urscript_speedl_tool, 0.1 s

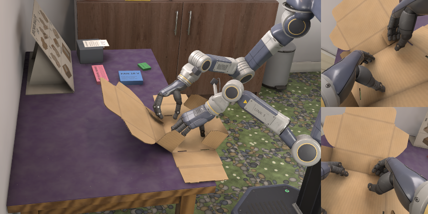R 84 843 1358, 2 89 -46, -100 -1 -6, 36, tips 15 21 124, 21 72 125, 4 72 125, -13 73 122, -28 74 110. L 157 860 1266, -6 99 15, 98 3 20, 90, tips 16 7 125, 21 -99 126, 5 -98 124, -13 -100 122, -28 -100 105. Base. Camera 876, 3 51 86, 100 -7 0

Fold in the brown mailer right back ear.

speedl(in_tool([0.000, 0.000, 0.000, 0.00, 0.00, 0.00]), a=5) # right
rq_move(160) # right
set_thumb([0.000, 0.000, 0.000]) # right
set_index([0.000, 0.000, 0.000]) # right
set_middle([0.000, 0.000, 0.000]) # right
set_ring([0.000, 0.000, 0.000]) # right
set_little([0.000, 0.000, 0.000]) # right
speedl(in_tool([0.000, 0.000, 0.000, 0.00, 0.00, 0.00]), a=5) # left
rq_move(18) # left
set_thumb([-0.009, 0.009, -0.009]) # left
set_index([0.000, 0.000, 0.000]) # left
set_middle([0.000, 0.000, 0.000]) # left
set_ring([0.000, 0.000, 0.000]) # left
set_little([0.000, 0.000, 0.000]) # left
set_base([0.000, 0.000, 0.00])
